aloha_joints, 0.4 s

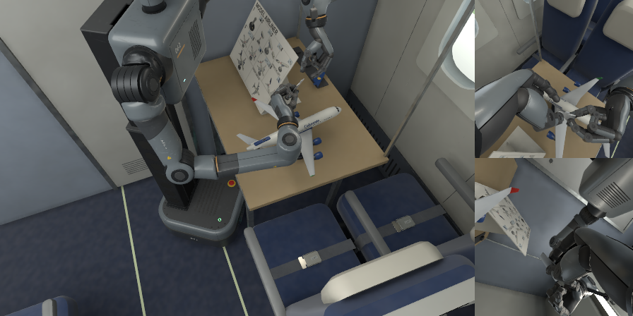R joints 12 15 -21 88 -66 82 15, 449 54 1141, 36 93 -3, -91 35 23, 0, tips 17 39 123, 24 54 124, 6 53 124, -14 42 57. L joints 49 68 -37 107 -90 77 -118, 488 95 1201, -38 -50 -77, -89 -4 46, 10, tips 17 -28 123, 25 -65 125, 6 -43 74, -13 -40 66. Torso joints 811. Base. Camera 530 -736 1939, -20 51 -84, 96 27 -6
[0.850, 1.189, -0.645, 1.867, -1.567, 1.337, -2.055, 0.10, 0.017, -0.028, 0.123, 0.025, -0.065, 0.125, 0.006, -0.043, 0.074, -0.013, -0.040, 0.066, 0.210, 0.258, -0.362, 1.542, -1.150, 1.424, 0.254, 0.00, 0.017, 0.039, 0.123, 0.024, 0.054, 0.124, 0.006, 0.053, 0.124, -0.014, 0.042, 0.057, 0.811, 0.000, 0.000, 0.000]

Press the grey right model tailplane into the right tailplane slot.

[0.854, 1.191, -0.642, 1.861, -1.560, 1.341, -2.061, 0.15, 0.017, -0.022, 0.124, 0.026, -0.072, 0.126, 0.006, -0.044, 0.081, -0.013, -0.041, 0.066, 0.210, 0.257, -0.362, 1.542, -1.150, 1.424, 0.254, 0.00, 0.019, 0.056, 0.116, 0.023, 0.046, 0.121, 0.006, 0.044, 0.120, -0.013, 0.042, 0.057, 0.811, 0.000, 0.000, 0.000]
